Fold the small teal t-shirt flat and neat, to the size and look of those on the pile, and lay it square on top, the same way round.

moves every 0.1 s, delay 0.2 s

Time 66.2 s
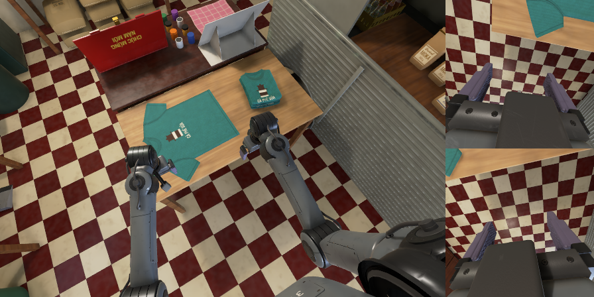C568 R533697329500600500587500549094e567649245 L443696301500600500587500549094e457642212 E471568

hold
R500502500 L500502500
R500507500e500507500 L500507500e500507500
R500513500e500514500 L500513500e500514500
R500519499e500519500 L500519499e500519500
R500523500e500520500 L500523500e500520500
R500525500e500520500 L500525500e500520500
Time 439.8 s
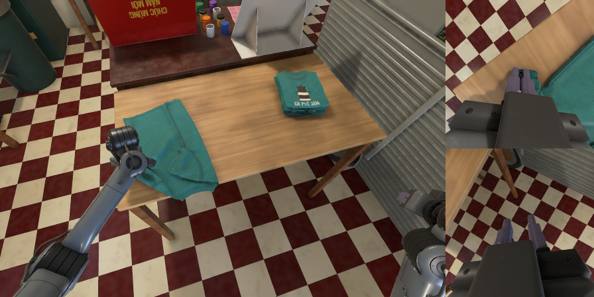C558 R627638296532582547582500443030e579648206 L413676339470595504548512587004e410634256 E508558

hold
hold
L499498499502499501500
L497495497503499501500
L495492493504499500500
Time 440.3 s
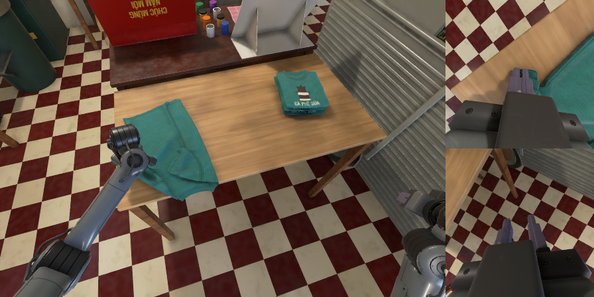C558 R627638296533582547582500443030e579648206 L413676340469595505547511588003e409634256 E508558

L495489491506498500500
L496488490507498501500
L497489489507498501500
L498488489507498501500
L499488489507498501500
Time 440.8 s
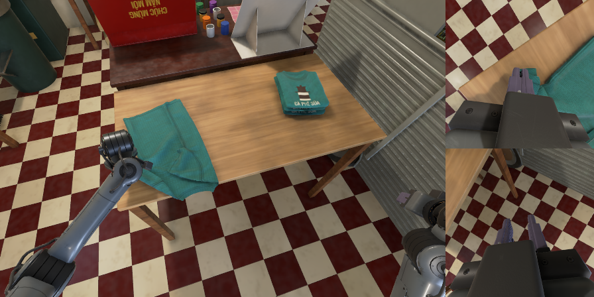C558 R627638296532582547582500443030e578648206 L411670335468593515544501590003e401633249 E508558

L500489489507498500500
L500488489508498500500
L501489487508498500500
L502490488507498500500
L502492491505499500500
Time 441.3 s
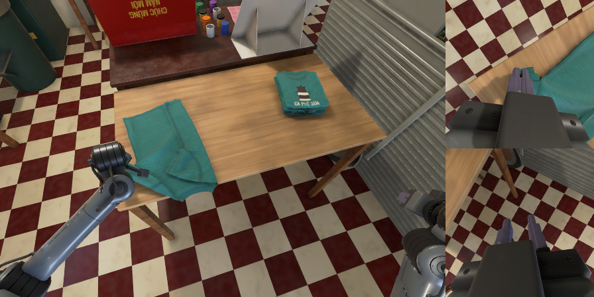C558 R627638296532582547582500443030e578648206 L411663328466590527541488590003e390631243 E508558

L501494494503499500500
L501497497502499500500
hold
hold
hold
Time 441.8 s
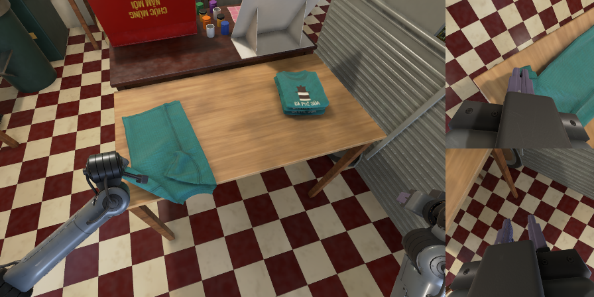C558 R627638296532582547582500443030e578648206 L412660325466588532540483590003e386628241 E508558

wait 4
L498500497e496498499
L497500493501501500500e493496496
L496500489e491496491
L496499487502501501500
L497499485502501501500
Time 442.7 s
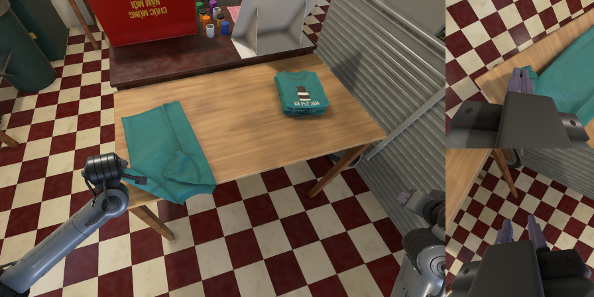C558 R627638296532582547582500443030e579648206 L411660323466588533541482590003e384627239 E508558

L498499484502501501500
L499498487503501501500
L500498490503502501500
L502496495503505502500
L504494500502508504500
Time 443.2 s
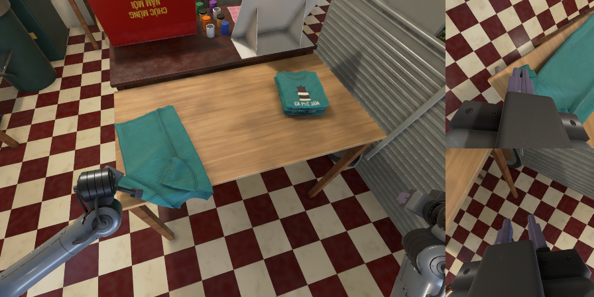C558 R627638296532582547582500443030e578648206 L410660316465586538543479588003e377623233 E508558

L509489505502511505500
L514485507503514506500
L519482508503514506500
L522481509503514506500
L523483510502514506500
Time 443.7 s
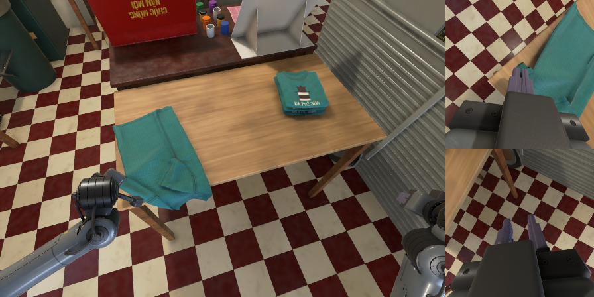C558 R627638296533582547582500443030e579648206 L415654317466580549561480576003e375620234 E508558

L522486509501514507500
L523488509501513507500
L523490510500512507500
L524491512500512508500
L524492512500511508500
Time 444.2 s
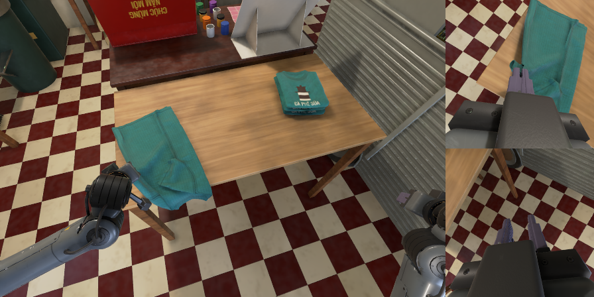C558 R627638296533582547582500443030e579648206 L427646322470575559581487558003e376618242 E508558

L522494510500509506500
L518495508500508505500
L513497506500506504500
L509498505500504502500
L505499503
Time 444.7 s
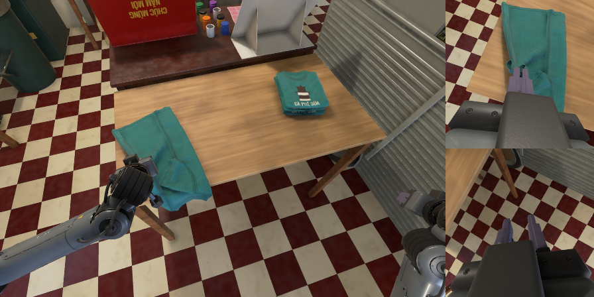C558 R627638296533582547582500443030e579648206 L439642328471571564591499542003e380618250 E508558

hold
hold
hold
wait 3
L502501500499502502500
L504501500498503503500
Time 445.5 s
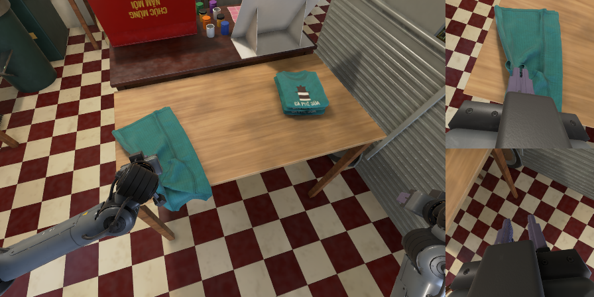C558 R627638296532582547582500443030e578648206 L441642329472571565592499540003e381618250 E508558

L507502500497505503500
L509503501496507504500
L511505501495508506500
L513506502494509508500
L514507502494510508500
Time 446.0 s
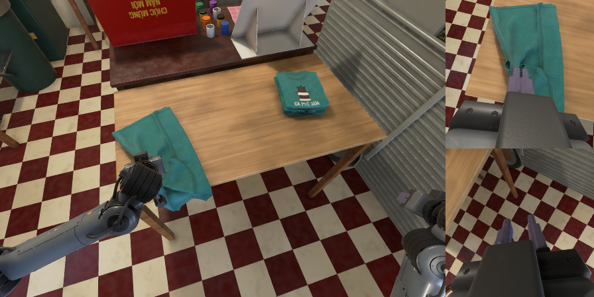C558 R627638296533582547582500443030e579648206 L444643329473572564595508532003e385621251 E508558

L514508502494510507500
L513509502494510507500
L513509503494510508500
L513509503494510507500
L513510504494509507500
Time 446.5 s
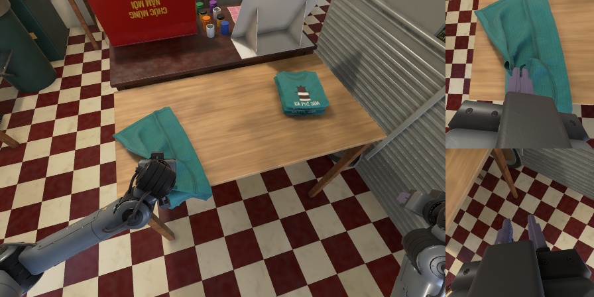C558 R627638296533582547582500443030e579648206 L451647331474576560596524512003e393626254 E508558

L513512504494509506500
L513512504494509505500
L513514504494509505500
L512514505495509505500
L512515505495509505500
